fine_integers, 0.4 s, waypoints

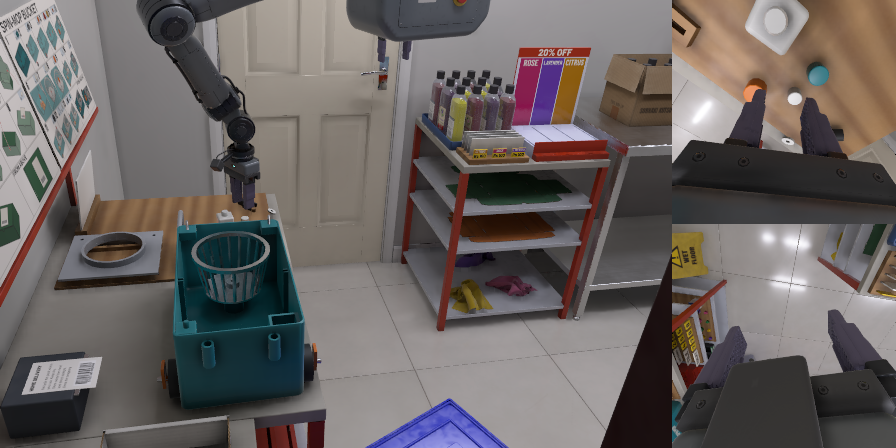R 502 -329 343, 0 0 -100, 0 -100 0, 94. L 167 385 93, 0 0 -100, 97 24 0, 41. Base. Camera -1148 916 795, 74 -47 -48, -51 -86 4
50172,-32873,34287,31403,-18,-5,9400,16745,38465,9320,-19352,-24744,18,4052,0,0,0

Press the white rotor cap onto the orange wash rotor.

50162,-32867,34297,31413,-16,-10,9400,18977,37337,8059,-20196,-24052,20,4052,-10,28,3
